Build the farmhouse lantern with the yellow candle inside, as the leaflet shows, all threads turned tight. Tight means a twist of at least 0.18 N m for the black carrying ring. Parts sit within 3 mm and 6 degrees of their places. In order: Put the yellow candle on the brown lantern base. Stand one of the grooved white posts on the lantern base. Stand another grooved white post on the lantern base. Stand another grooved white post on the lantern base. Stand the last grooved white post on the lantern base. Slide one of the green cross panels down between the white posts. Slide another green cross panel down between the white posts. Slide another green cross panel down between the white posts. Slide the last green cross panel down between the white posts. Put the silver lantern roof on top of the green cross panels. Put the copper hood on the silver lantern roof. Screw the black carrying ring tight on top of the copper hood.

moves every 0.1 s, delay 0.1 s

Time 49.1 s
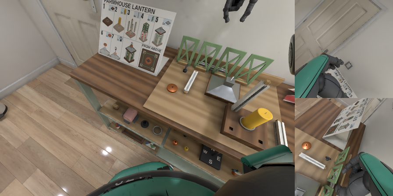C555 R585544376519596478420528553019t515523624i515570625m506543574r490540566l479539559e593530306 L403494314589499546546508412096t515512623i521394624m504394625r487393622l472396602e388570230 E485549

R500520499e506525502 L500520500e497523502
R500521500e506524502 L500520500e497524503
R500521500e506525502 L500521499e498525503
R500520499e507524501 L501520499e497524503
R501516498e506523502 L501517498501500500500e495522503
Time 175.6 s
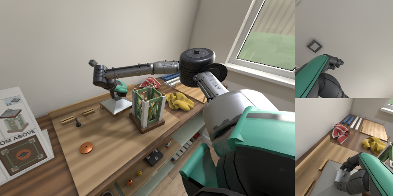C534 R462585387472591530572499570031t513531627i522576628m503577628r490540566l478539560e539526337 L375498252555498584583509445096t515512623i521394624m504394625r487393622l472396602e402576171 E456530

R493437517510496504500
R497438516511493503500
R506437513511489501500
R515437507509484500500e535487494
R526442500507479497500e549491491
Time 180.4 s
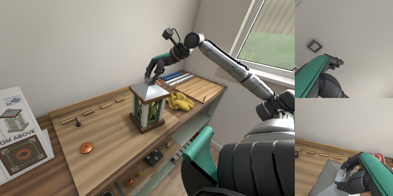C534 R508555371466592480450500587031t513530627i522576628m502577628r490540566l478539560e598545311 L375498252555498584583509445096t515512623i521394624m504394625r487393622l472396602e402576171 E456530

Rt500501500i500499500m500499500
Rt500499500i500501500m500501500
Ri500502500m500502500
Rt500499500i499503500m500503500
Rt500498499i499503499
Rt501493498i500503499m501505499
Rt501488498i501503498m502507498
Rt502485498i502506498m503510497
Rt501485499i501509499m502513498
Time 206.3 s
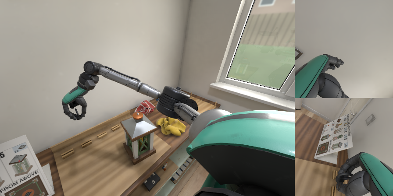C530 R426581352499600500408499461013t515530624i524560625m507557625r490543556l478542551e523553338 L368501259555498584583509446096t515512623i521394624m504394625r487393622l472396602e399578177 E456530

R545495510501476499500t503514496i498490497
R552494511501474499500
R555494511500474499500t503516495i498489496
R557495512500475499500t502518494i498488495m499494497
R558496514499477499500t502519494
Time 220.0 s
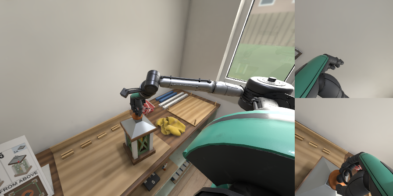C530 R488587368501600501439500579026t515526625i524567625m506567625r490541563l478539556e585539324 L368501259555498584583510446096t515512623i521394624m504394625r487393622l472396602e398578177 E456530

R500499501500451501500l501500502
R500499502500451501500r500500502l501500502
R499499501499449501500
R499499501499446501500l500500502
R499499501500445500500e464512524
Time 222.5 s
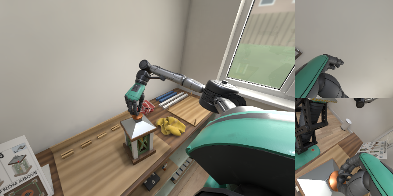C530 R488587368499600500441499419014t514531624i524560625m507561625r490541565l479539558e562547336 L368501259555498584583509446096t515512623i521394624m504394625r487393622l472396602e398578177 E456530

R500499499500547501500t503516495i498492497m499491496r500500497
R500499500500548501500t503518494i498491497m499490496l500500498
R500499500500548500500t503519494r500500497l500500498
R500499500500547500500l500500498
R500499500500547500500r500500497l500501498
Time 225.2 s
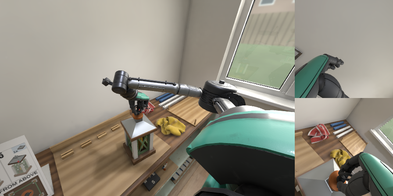C530 R488587368501600500553499585013t515532624i524560625m506560625r490542556l478542551e559547337 L368501259555498584583509446096t515512623i521394624m504394625r487393622l472396602e398577177 E456530

hold
Rt502509498i499495499m500495498
R500499500500499500500t500499500i500499500m500499500
R500499500500496500500i500501500m500501500
R500499500500489500500t500499500i500502500m500502500
R501499499500473500500t500499500i500503500m500503500
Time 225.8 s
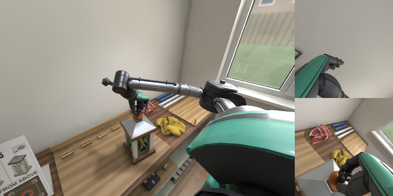C530 R488587368501600500549499587017t515529624i524561625m506561626r490542556l478542551e560547337 L368501259555498584583509446096t515512623i521394624m504394625r487393622l472396602e398577177 E456530

R501499499500458500500t500498500i500503500m500503500
R501499499500449500500t500496500i500504500m500504500
R501500499500447500500
R501500499500446500500t500499500i500503500m500503500r500498503l501498502
R501500499500446501500r500498506l500498505
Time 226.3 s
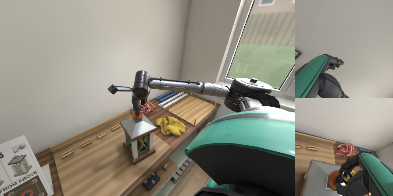C530 R488587368501600501475500597025t515525624i524565625m506566626r490542556l478541551e577543330 L368501259555498584583510446096t515512623i521394624m504394625r487393622l472396602e398577177 E456530

R501500500500448501500r500499505l500499504
R501500501500450501500r500500503l500501504
R500500501500451501500r500500502l501500504
R500499501500451501500r500500502l501499504
R500500501500450501500r500500502
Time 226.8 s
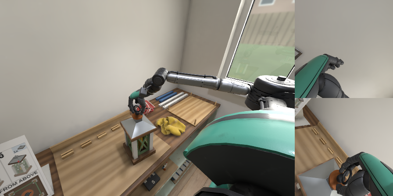C530 R488587368500600501409500541026t515526624i524567625m506567626r490540562l479540557e587538322 L368501259555498584583510446096t515512623i521394624m504394625r487393622l472396602e398577177 E456530

R500500501500449501500r500500502
R499500501500447501500r500500502
R499500500500446500500r500500502e463511524
R499500500500446500500
R499499500500447500500
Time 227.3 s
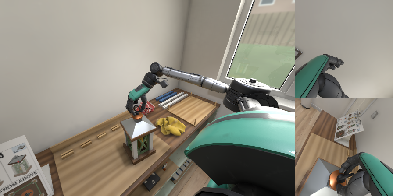C530 R488587368498600501412499453026t515526624i524567625m506567626r490540565l479539559e576543330 L368501259555498584583510446096t515512623i521394624m504394625r487393622l472396602e398577177 E456530

R499500499500454499500
R499500499500465499500
R500500499500478499500
hold
hold
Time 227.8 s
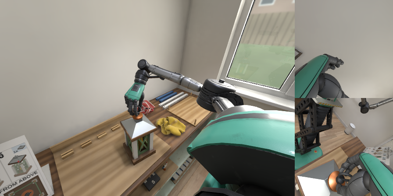C530 R488587368498600499456498410026t515526624i524567625m506567626r490540566l479539559e558547338 L368501259555498584583509446096t515512623i521394624m504394625r487393622l472396602e398577177 E456530

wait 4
R500500500
hold
hold
Rt500504500i500496500m500496500
R500500500t500505500i500495500m500494500
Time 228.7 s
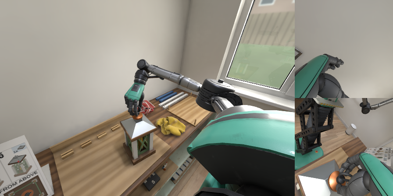C530 R488587368499600499456499410026t515526624i524567625m506567626r490540566l479539559e557547338 L368501259555498584583510446096t515512623i521394624m504394625r487393622l472396602e398577177 E456530

Rt500505500i500494500
Rt500505500i500494500m500494500
R500500500501501500500t500499500i500494500m500494500
R500500500501502500500t500501499i500498499m500498499
R500500500500508500500t501510497i499497498m500497497r500500499
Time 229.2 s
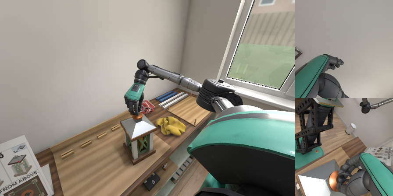C530 R488587368499600500456499410016t515529625i524559626m506560627r490540566l479539559e557547338 L368501259555498584583510446096t515512623i521394624m504394625r487393622l472396602e398577177 E456530

R500500500500517500500t502519494i498495497m500495496r500500497l500500498
R500500501500532500500t502523493i498491497m500491496l501500497
R500499500500544500500t503520493r500500497e542490484
R501499500500551500500t503519494m499490496r500500497l501501497
R501499499500552500500
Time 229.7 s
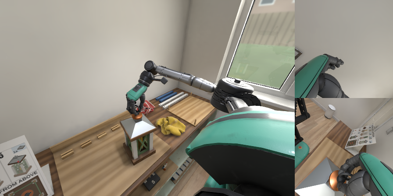C530 R488587368500600501418500442013t514532624i524560625m507561625r490540562l479539557e568545334 L368501259555498584583509446096t515512623i521394624m504394625r487393622l472396602e398577177 E456530

R500500500500552500500r500500497l500500498
R499500500500552501500r500501497l500500498
R499500500500551501500
R500499500500550500500i498491497r500501498l500501498
R500499500500550500500
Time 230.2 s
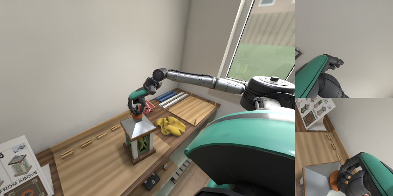C530 R488587368500600500404500529013t514532624i524559625m505560625r490541558l479540553e585539324 L368501259555498584583510446096t515512623i521394624m504394625r487393622l472396602e398578177 E456530

R500500501500550500500r500501498l500501498
R500500501501551500500
R500500501501552499500
R500499501500552499500r499501499l500501499
R500499501500553500500e462511524
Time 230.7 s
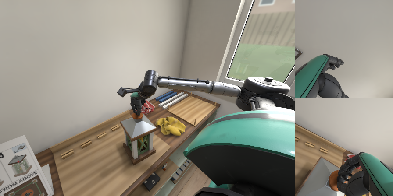C530 R488587368501600500461500592013t514532624i524559625m505560625r490542556l478541551e583541326 L368501259555498584583510446096t515512623i521394624m504394625r487393622l472396602e398578177 E456530

R500499501500553500500
R501499501500552499500
R501500500499544498500
R501500499499532498500
R501499499499518499500
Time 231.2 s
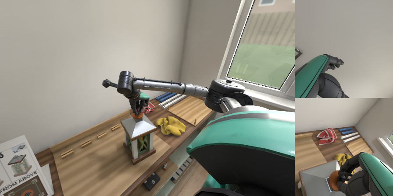C530 R488587368500600500543500590013t514532624i524559625m505560625r490542556l478542551e564546336 L368501259555498584583509446096t515512623i521394624m504394625r487393622l472396602e398577177 E456530

R501499499500508499500
hold
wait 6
Rt502512497i499494498m500494498
R500499500500499500500t500502500i500499500m500499500
R500499499500495500500t500499500i500501500m500501500
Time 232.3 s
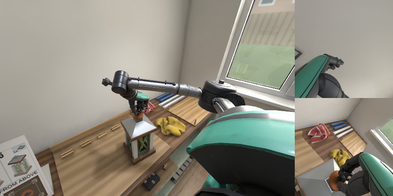C530 R488587368501600500552499585013t514532624i524559625m505560625r490542556l478542551e559547337 L368501259555498584583510446096t515512623i521394624m504394625r487393622l472396602e398577177 E456530

R501499499500489500500t500499500i500502500m500502500
R501499499499474500500t500499500i500502500m500502500
R501499500499458501500t500498500i500503500m500503500
R501499499500449501500t500496500i500506500m500505500r500499502l500499502
R502500498500446501500t500496500i499505500r500499503l500499503
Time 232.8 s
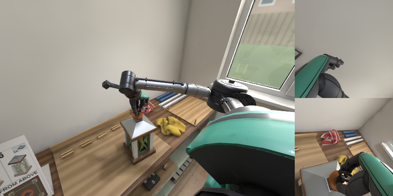C530 R488587368501600499520500598019t515529625i525562625m505563626r490542556l478542551e568545334 L368501259555498584583509446096t515512623i521394624m504394625r487393622l472396602e398577177 E456530

R501500498500446501500m501503500r500498507l501498506
R500499499500446501500t501500500l501499504
R500499500500448501500r500500504
R501500501500450501500r500500502l500500502
R501500501500451501500r500500502
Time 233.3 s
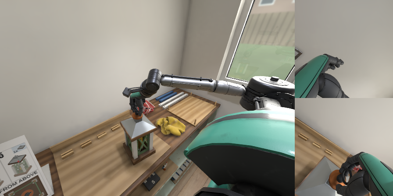C530 R488587367501600500433501574026t515526625i524567626m506567626r490540563l478540556e586539324 L368501259555498584583510446096t515512623i521394624m504394625r487393622l472396602e398577177 E456530

R500499501500452502500r500500502l500500502
R500499501500450501500r500500502
R500499501500448501500l501500501
R499500501500447500500e471509522
R498500500500447500500
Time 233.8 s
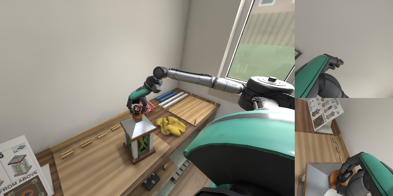C530 R489587368500600501400500497026t515526625i524567626m506567626r490540565l478540559e583541326 L368501259555498584583510446096t515512623i521394624m504394625r487393622l472396602e398577177 E456530

R498499500500446500500l500499501
R499500499500446500500
R500500499500453500500
R500500499500465499500
R500500500500479499500
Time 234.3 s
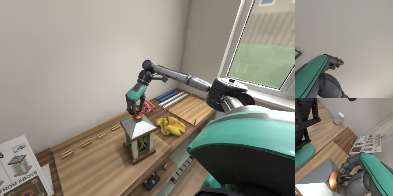C530 R488587368498600500441499419026t515526625i524567626m506567626r490540566l478539560e563545336 L368501259555498584583509446096t515512623i521394624m504394625r487393622l472396602e398577177 E456530

hold
R501500500
hold
hold
R500500500500499500500
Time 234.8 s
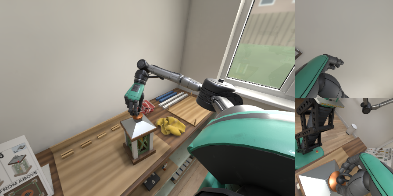C530 R488587368499600500457499410026t515526625i524567626m506567626r490540566l478539560e557546338 L368501259555498584583510446096t515512623i521394624m504394625r487393622l472396602e398577177 E456530

Rt500504500i500496500m500496500
R500500500500500500500t500506500i500495500m500494500
Ri500494500
Rt499500500i500494500m500494500
R500499499500501500500i500494500m500499500
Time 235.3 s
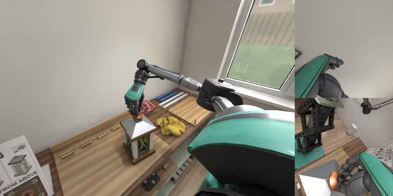C530 R488587368499600500457499410017t515530625i524562626m506562626r490540566l478539560e557546338 L368501259555498584583510446096t515512623i521394624m504394625r487393622l472396602e398577177 E456530

Ri500494499
R500500500500503500500t500504499i500499499m500498499
R500500500500509500500t501513497i499497499m500494498r500500499l501500499
R500500500500518500500t502516496i499496498m500493497r500500497l501501497
R500500500500530500500t502512497
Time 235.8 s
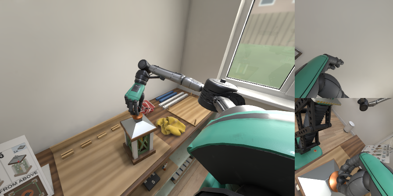C530 R488587368499600500449500414015t514530625i524559626m507561626r490540565l479539559e559546337 L368501259555498584583509446096t515512623i521394624m504394625r487393622l472396602e398577177 E456530

R500500501500540500500t502513497i499494498m499492497r500500497
R500499500500546500500t502515496i498493498m499492497r500500497l501500498
R500499500500547500500t503517495m499491497l501500498
R500500500500547501500t503519494i498492497m499490496r500500497l500500498
R500500501500546501500t503521493i498490496m499489495r500501497l500500498
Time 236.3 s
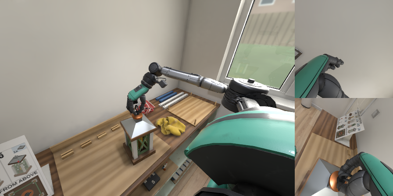C530 R488587368500600500403500477013t515531624i523558625m506560626r490540561l479540555e579542329 L368501259555498584583510446096t515512623i521394624m504394625r487393622l472396602e398577177 E456530

R500500501500546500500l500500498
R500500500500547500500r500501497l500501498
R499500500500547500500i499491497l500501498
R500500500500547500500
R500500501500547500500r500501499l500501499
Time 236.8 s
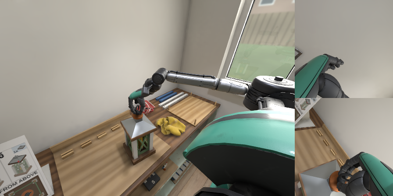C530 R488587368500600500412500548013t514531624i524558625m505560625r490541557l478541552e586539323 L368501259555498584583510446096t515512623i521394624m504394625r487393622l472396602e398577177 E456530

R500499501500547500500
R500499501500547500500
R500499501501547500500t503520493r500501499e475509519
R500499501501547499500
R500499501500547499500
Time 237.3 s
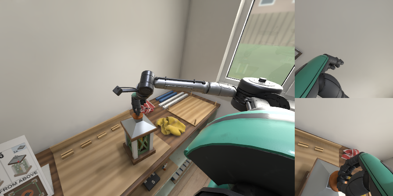C530 R488587368500600500475500597012t515531624i524558625m505560625r490542556l478542551e580542327 L368501259555498584583510446096t515512623i521394624m504394625r487393622l472396602e398577177 E456530

R500500500500547499500
R500499500500545499500
R500499499500536499500
R501499499499525499500e475502508
R501499499499513499500
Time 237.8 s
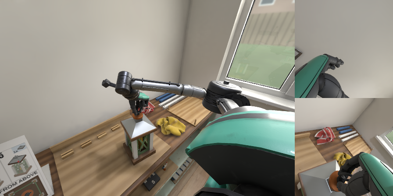C530 R488587368501600500545499589012t515531624i524558625m505560625r490542556l478542551e562547336 L368501259555498584583509446096t515512623i521394624m504394625r487393622l472396602e398577177 E456530

hold
R501499500500501500500
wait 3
Rt502514496i498493498m500493497
R500499499500499500500t501504499i499498499m500498499
R500499499500496500500t500499500i500501500m500501500
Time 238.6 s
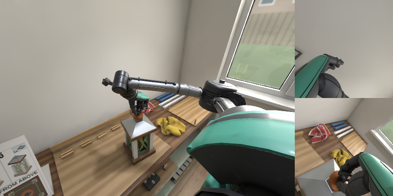C530 R488587368501600500552500585013t515531624i524558625m505560625r490542556l478542551e559547337 L368501259555498584583509446096t515512623i521394624m504394625r487393622l472396602e398577177 E456530

R500500499500490500500t500499500i500501500m500501500
R500500500500474500500t500499500i500502500m500502500
R501500499500457500500t500498500i500502500m500502500
R502499499500448500500t500495500i500508500m500506500r500499502l500500501
R502499498500446501500i500507500r500499504
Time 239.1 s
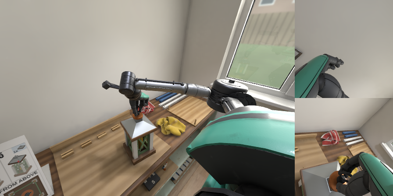C530 R488587368501600500520500598018t515528625i524561626m505562626r490542556l478542551e568545334 L368501259555498584583509446096t515512623i521394624m504394625r487393622l472396602e398577177 E456530

R501500499500446501500t500498500l501498505
R500500499500447501500t500501500m501501500r500499506l500499503
R500499500500448501500l501497504
R500498500500450501500r500500504l501498503
R500499501500451501500r500500502
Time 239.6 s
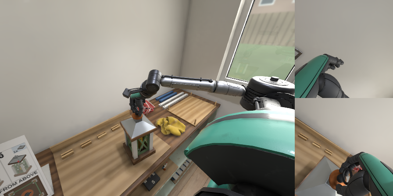C530 R488587367501600500433501574027t515526625i524568626m506567626r490541562l478540555e586539324 L368501259555498584583510446096t515512623i521394624m504394625r487393622l472396602e398577177 E456530

R500500501500452501500r500500502
R500499502500450501500l500501501
R500499501500448501500r500500502
R499499501500447501500l500501501
R499500500500447501500l500500501e463510524
